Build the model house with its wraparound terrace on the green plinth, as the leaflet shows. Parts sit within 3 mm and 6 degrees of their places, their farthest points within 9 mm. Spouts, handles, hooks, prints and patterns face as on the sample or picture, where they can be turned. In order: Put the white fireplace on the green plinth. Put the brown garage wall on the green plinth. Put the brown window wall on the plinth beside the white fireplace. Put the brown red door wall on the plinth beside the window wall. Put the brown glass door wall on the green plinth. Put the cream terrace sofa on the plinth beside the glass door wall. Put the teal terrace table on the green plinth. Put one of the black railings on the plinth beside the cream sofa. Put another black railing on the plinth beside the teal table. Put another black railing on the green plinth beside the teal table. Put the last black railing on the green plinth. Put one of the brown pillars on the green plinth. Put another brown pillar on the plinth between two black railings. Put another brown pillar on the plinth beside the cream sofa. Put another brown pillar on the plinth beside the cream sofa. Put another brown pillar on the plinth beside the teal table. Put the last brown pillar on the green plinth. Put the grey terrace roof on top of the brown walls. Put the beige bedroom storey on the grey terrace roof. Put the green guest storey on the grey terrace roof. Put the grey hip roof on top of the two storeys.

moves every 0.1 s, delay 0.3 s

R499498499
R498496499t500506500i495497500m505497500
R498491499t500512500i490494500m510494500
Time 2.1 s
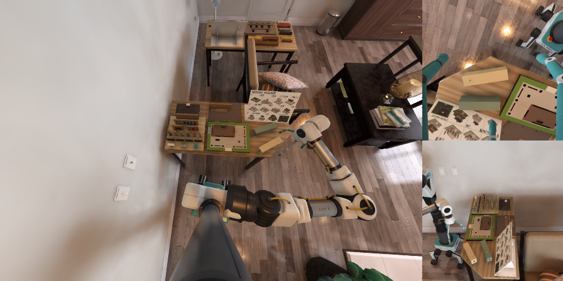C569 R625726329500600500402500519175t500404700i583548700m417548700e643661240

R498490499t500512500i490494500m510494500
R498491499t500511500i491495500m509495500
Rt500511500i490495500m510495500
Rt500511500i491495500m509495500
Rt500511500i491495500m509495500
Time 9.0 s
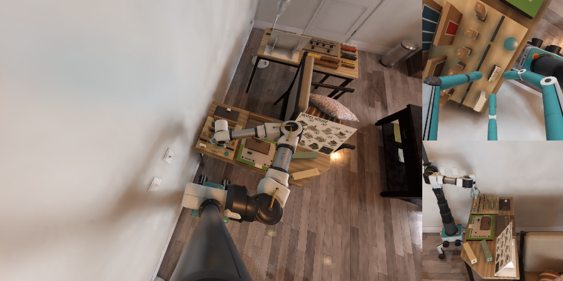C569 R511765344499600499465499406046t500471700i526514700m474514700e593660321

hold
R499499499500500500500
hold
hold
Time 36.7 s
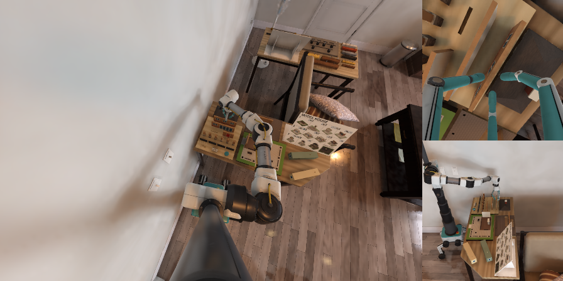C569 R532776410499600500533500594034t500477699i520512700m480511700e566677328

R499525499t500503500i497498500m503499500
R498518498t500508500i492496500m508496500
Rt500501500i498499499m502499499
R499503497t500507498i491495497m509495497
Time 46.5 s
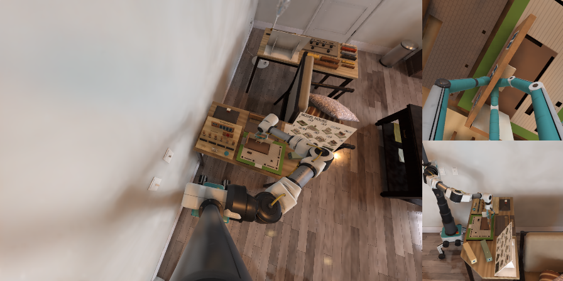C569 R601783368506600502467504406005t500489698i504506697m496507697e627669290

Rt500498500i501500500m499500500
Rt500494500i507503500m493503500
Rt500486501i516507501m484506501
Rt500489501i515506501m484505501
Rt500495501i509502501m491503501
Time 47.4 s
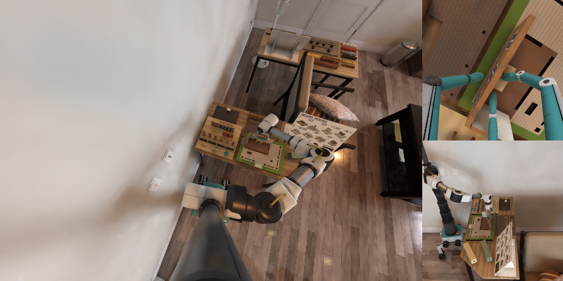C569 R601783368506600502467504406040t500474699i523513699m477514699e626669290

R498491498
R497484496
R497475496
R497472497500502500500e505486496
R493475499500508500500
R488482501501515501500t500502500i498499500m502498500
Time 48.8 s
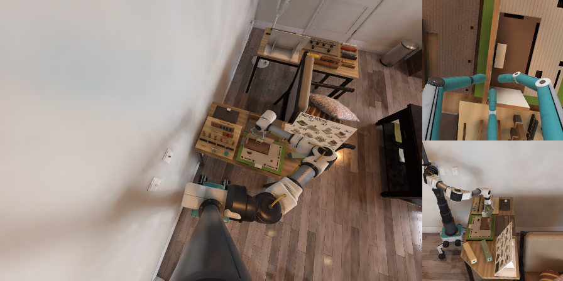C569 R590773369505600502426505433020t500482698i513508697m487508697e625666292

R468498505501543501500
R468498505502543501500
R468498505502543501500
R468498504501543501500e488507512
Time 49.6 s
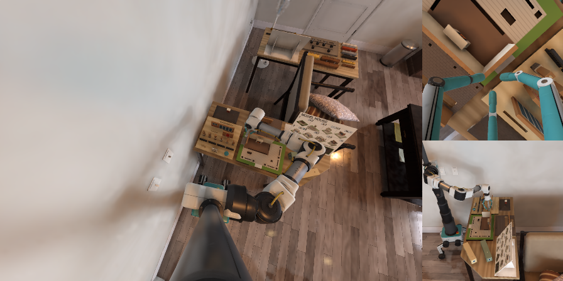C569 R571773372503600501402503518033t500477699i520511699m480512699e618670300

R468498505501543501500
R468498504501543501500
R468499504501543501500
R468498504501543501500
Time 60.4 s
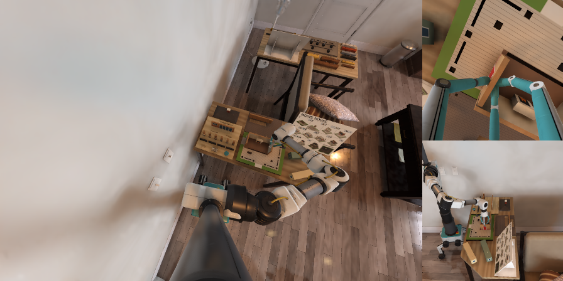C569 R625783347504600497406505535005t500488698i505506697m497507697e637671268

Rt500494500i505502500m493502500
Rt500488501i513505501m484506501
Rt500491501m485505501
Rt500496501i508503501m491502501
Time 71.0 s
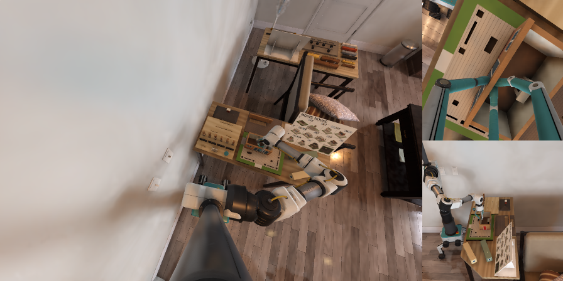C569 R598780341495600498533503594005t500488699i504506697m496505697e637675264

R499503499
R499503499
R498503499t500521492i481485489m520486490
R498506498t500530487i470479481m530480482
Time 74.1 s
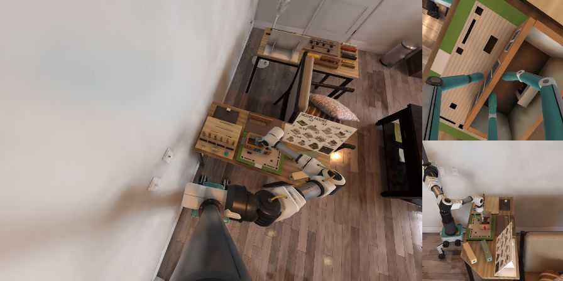C569 R598782342495600499533503594039t500474699i522513700m478513699e637676265

R479477500t500497500i503501500m497502500
R461487500501500499500t500496500i504502500m496502500
R445495501t500496500e491507522
R433501501
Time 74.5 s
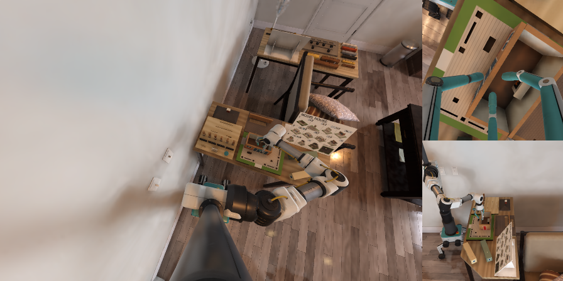C569 R597775342496600499533502594040t500474699i522513700m478513699e637673264

R428504501501500499500
R426507501502500498500
R426509500
R425510500e472524538
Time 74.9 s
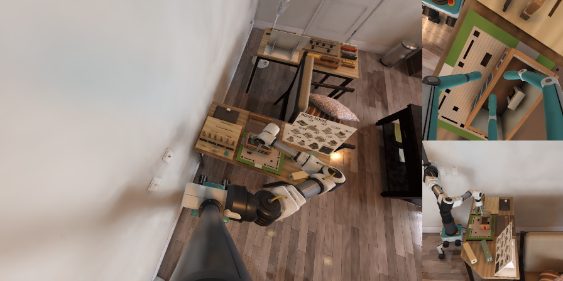C569 R582773343496600500533501594048t500469699i526515700m474515699e634677272

R426510501502500499500e469523539
R426511501
R426511501502500499500
R426511501502500499500
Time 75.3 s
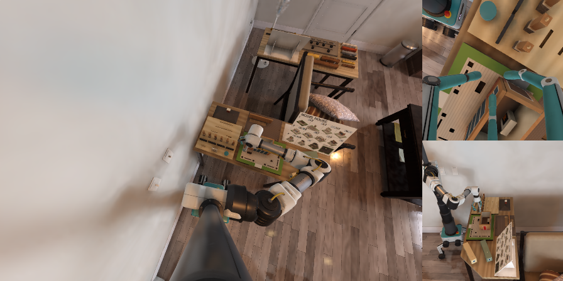C569 R557777343498600501533499594048t500469699i526515700m474515699e625684284

R427511501
R429512501502500499500e452523534
R431513500e451521531
R434514500502500499500e451519528
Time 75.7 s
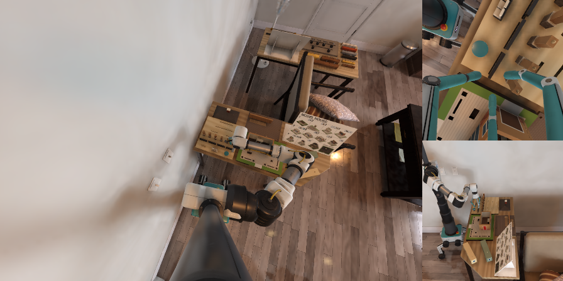C569 R537780344499600503533497594048t500469699i526515700m474515699e612693296

R438515500
R449517500501500499500
R461517500501500499500
R476513500
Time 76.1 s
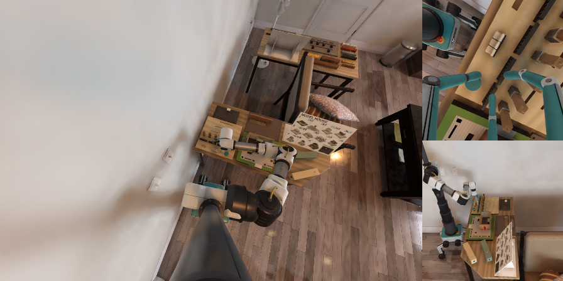C569 R517784344501600504533496594048t500469699i526515700m474515699e597699306

hold
hold
hold
hold
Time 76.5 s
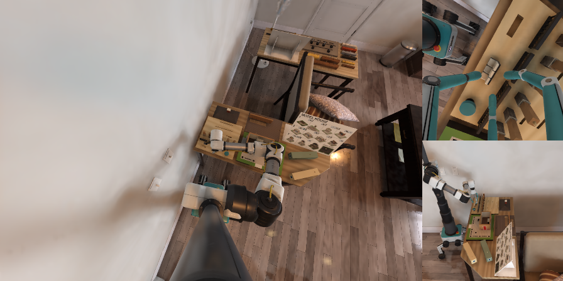C569 R506789344502600505533495594048t500469699i526515700m474515699e589704308

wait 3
R499500499
hold
hold
R499505500
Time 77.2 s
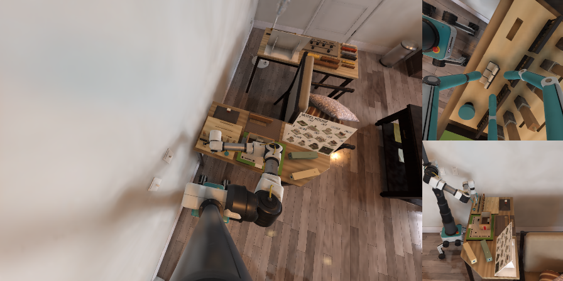C569 R505790344502600505533495594048t500469699i526515700m474515699e589704308

R499510500
R499517499
R499520499
R499521499
R499519499
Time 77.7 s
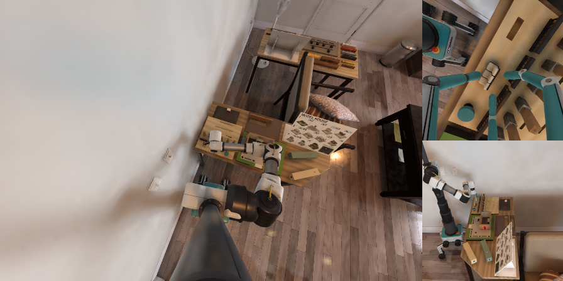C569 R505793344502600505533495594048t500469699i526515700m474515699e588705308

R499513499
hold
hold
Rt500503500i497498500m502499500
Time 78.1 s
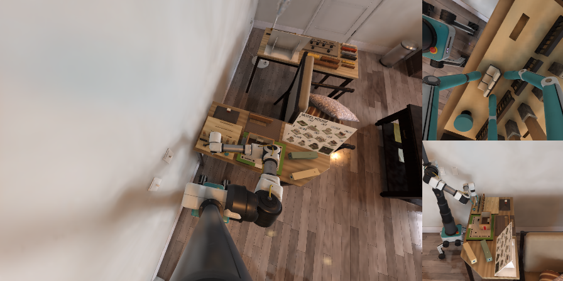C569 R505799344502600505533495594048t500469699i526515700m474515699e587708306

Rt500505500i495497500m504498500
Rt500505500
R499499499t500505500i496498500m504498500
Rt500501500m501499500
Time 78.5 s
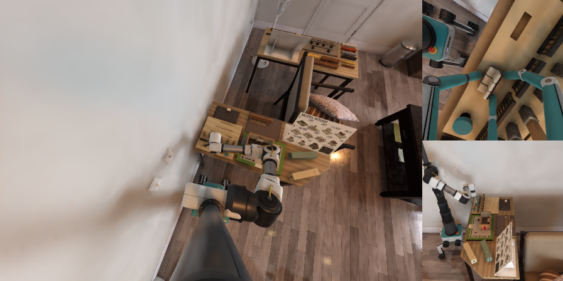C569 R505799344502600505533495594043t500472699i524514700m476514699e587708306

Rt500506499i492495498m507496499
Rt500511497i486491495m514492496
Rt500517494i480488492m520488492
R499498499t500516495i485489494m515490494
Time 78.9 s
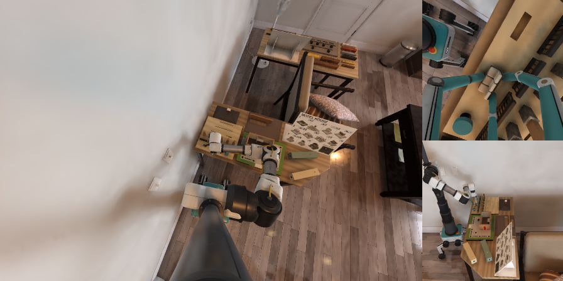C569 R505799344502600505533495594033t500476699i519511699m480512699e587708306

R499493500i492490497m507491498e503495503
R499487500i499490499m500491500e504492504
R499478500t500513497i501490500m498491500e506488506
R499472499t500511498i503491500m496492500
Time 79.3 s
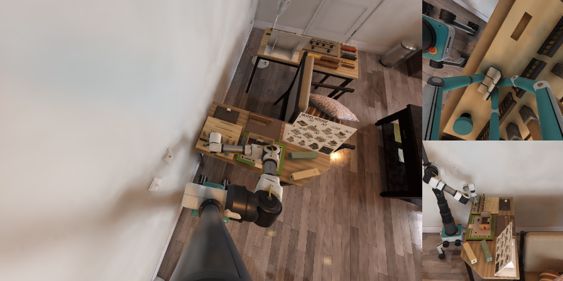C569 R505799344502600505533495594018t500478699i507509696m492509696e587708306

R499476499t500510498i506492500m493494500
R499484499t500509498i507495501m492497501
Rt500507498i507498501m493498501
Rt500508498i505497501
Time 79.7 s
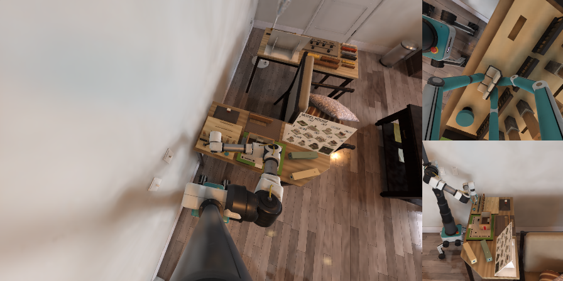C569 R505792344501600505533494594020t500476700i509508697m490508697e588704308

Rt500510497i500494499m500495499
Rt500513497i496491498m505492498
R501499499t500514497i494491497m506491498
R508495498t500513497i495491497
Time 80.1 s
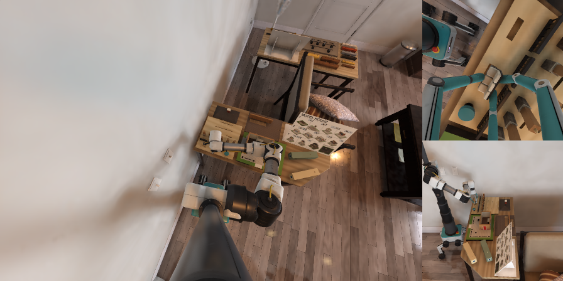C569 R505791344502600505533495594026t500477699i513510698m485510698e588704308

R520490497501500500500t500512497i497491498m503492498
R539488495502501499500t500510497i499493499m501494499
R556488493503501499500t500509497i501494499m499495499e550484476
R569490491503500498500t500508498i501495500m499496500e557481468
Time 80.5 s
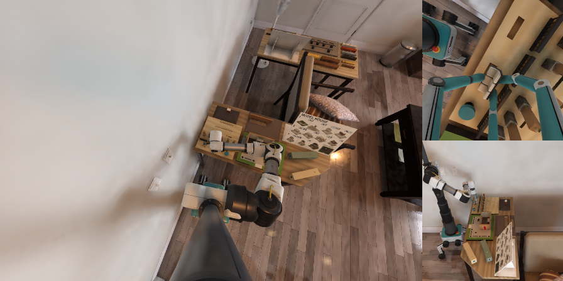C569 R508790344502600505533494594024t500477699i513509698m486509698e591703307

R574492491503500498500e560478462
R576494490503500498500t500510498i498493499m502494499e558478457
R576496490504500498500i498493498e555477454
R576497490504500498500t500509498i499493499m501494499
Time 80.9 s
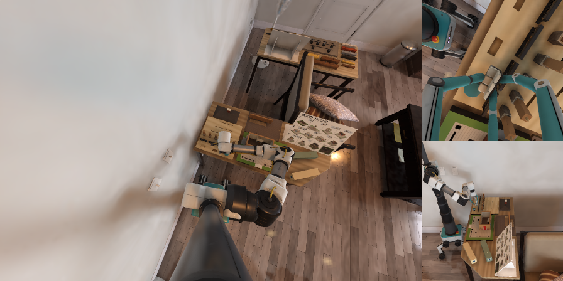C569 R526787342503600509533491594026t500477699i514509699m485510699e606698299

R575498491504500498500t500508498i501495499m499495499
R574499491503500498500m499496499
R572502491503500498500t500507498i502496499
R569506491503501498500t500508498i501495500e531479452
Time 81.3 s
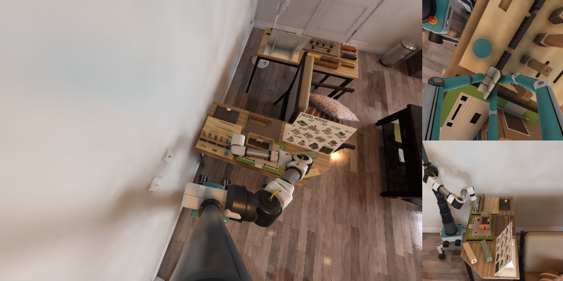C569 R550786340504599513533487593025t500477700i513509699m485510699e622691285

R563510492503501498500t500510497i499494499m501494499e526480457
R551516493503500498500t500513496i496492498m503493498
R537519495t500511497i497492498
R521516496
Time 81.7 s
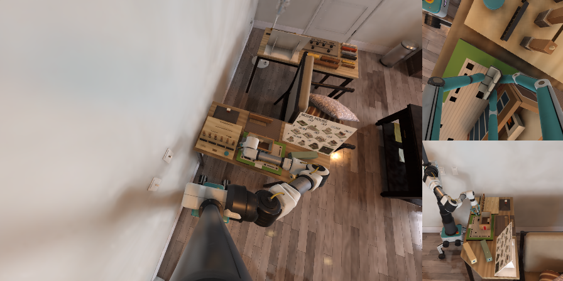C569 R571787338506599516533483593026t500477699i514509698m485510698e632685271

hold
R502503499
hold
hold
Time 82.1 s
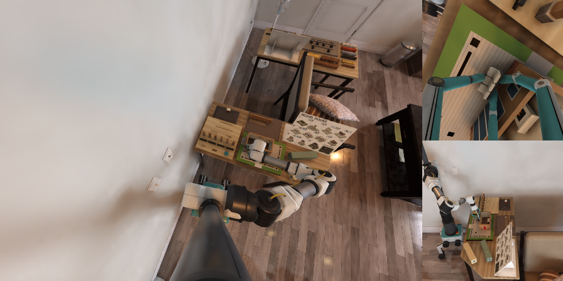C569 R581793337507598518533481593025t500477699i513509698m485510698e634684265

hold
R499500499
R499501499501500501500
R499503499i498492498m501493499
R499503499
R499503500
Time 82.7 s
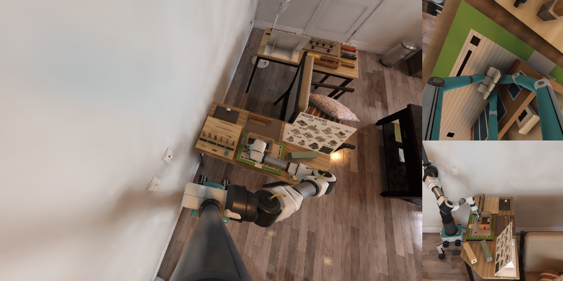C569 R581793337507598518533481593025t500477699i513509698m485510698e634684265

R499503500t500511497i498491498
hold
R499502499t500509498i499494499m501494499
Rt500503500i500498500m501498500
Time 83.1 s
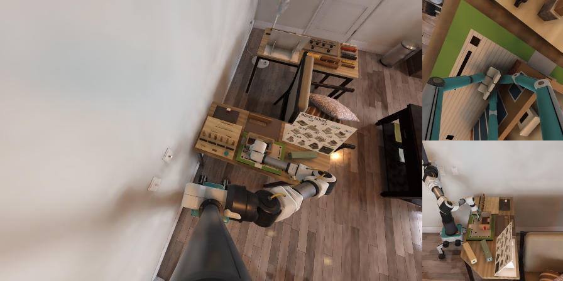C569 R581794337506598518533481592025t500477699i513509698m485509698e634685265

Rt500499500i501500500m499500500
Rt500499500i501501500m499501500
Rt500499500i502501500m498501500
hold
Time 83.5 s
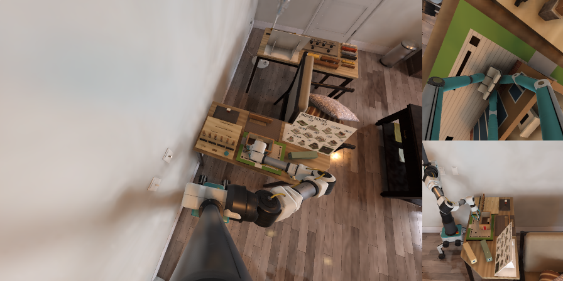C569 R581795337506598518533481592026t500476700i513510698m485510698e634685265

Rt500498500i503500500m497501500
R498497499t500495500i508503501m494502501
Rt500496500i508503501m494502501
Rt500499500i506503501m495502501
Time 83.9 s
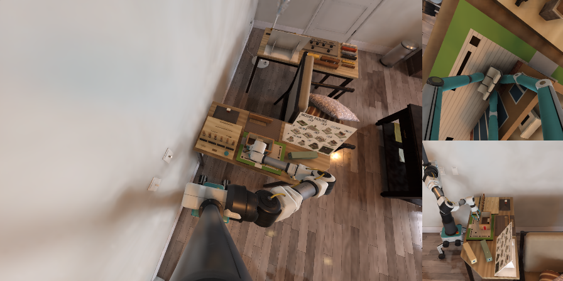C569 R581795337506598518533481592031t500474700i515511698m483511698e634685265

R499497500
Ri502500500
hold
Ri501500500
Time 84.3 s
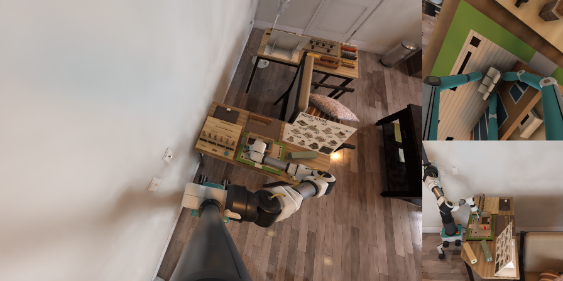C569 R581795337506598518533481592043t500471700i523514699m477514699e634685265

R499499499m499500500
R499498499
R498491497
R498483495t500503500i498499500m502499500
R497477492501500499500t500509500i493496500m507496500
R496478490503500499500t500512500i490494500m510494500
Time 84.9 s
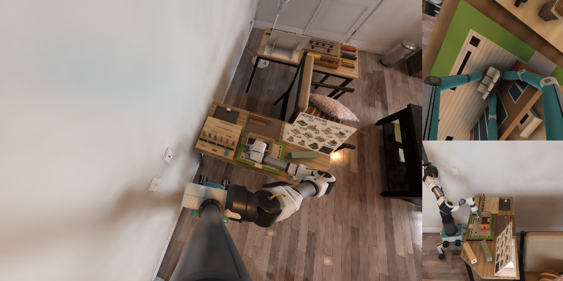C569 R581794337506598518533481592044t500471700i524514699m476514699e634685265

R495484487506500498500t500513500i490494500m510494500
R494491486509500497500t500506500i496498500m504498500
R493496485510500496500t500504500i496498500m504498500
R494499487511500496500t500503499i497498499m503498499
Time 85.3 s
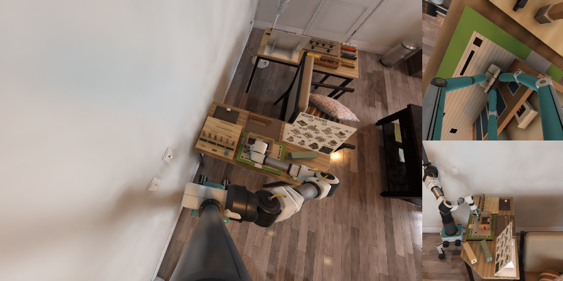C569 R581788335507598521533478592020t500485700i515508699m485508699e636683261

R496503491t500508497i490494497m510494497
R498506496t500501500i501500500m500501500
R499509501t500503499i496498499m504498499e499502500
R499511503t500496502i503502502m497502502e499501503
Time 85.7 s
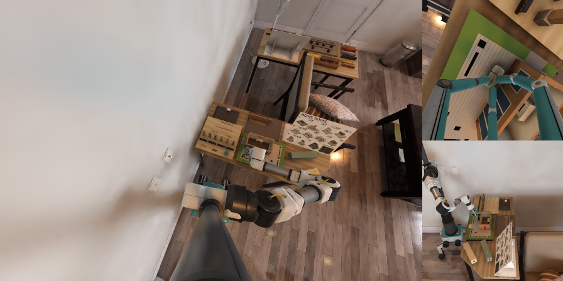C569 R579788332511595531532467589006t500491698i509505698m491505698e636684257

R499511504t500497501
R500511504
R501510503
R501510503
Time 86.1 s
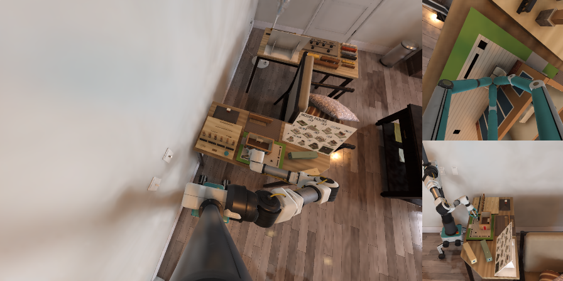C569 R579791333511594532531466589008t500490699i509505699m491505699e636686257

R500510503
R499510503
R499512502
R500512502i502501501
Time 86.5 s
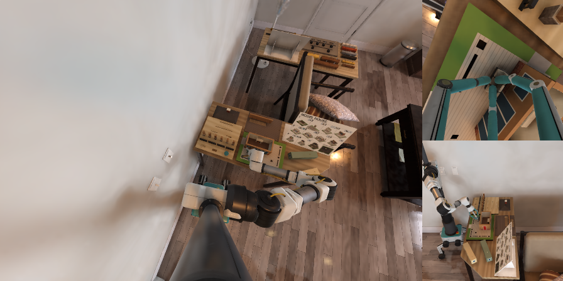C569 R580794334511594532531466589009t500489699i509505699m490505699e635687259

hold
R500510500
Ri503502502m501501502
Ri503502503
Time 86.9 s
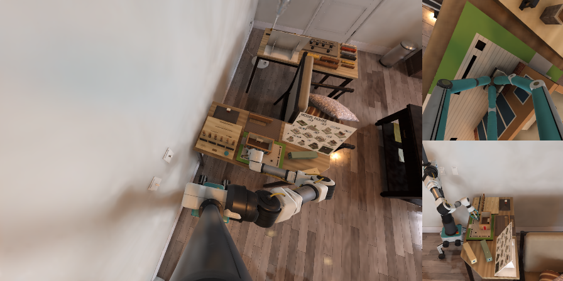C569 R580795335511594533531465588009t500489699i508505698m489505698e635688260

Ri504502503m501502503
hold
R500508501i504502503
R499501499i504502503
R499491498i505502503
R498480497
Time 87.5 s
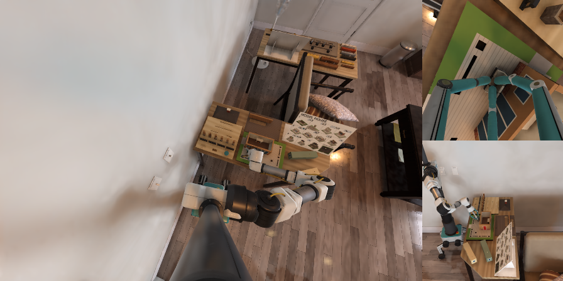C569 R581795335511594533531465588009t500489699i509505698m490506699e635688260

R497470496
R492469496499500500500i499499499m500499499
R485475497498500500500t500498500i499500498m498500499
R469484500494499502500t500493500i503502499m493503499e494501521
